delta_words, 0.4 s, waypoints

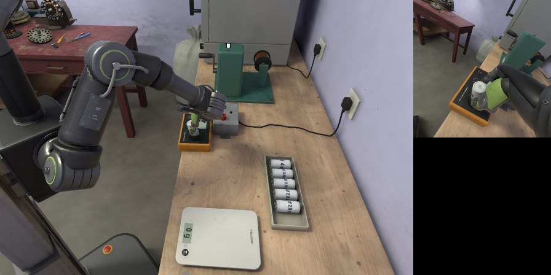R -49 616 746, -32 95 5, 7 -3 100, 30, tips 16 18 113, 17 79 113, 7 50 71, -12 46 64, -26 44 58. Camera 718, 0 67 74, 100 0 0

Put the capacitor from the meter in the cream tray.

R right 1 down 3 tipaway 0 close 5t500504500i500495500m500500500r500500500l500500500
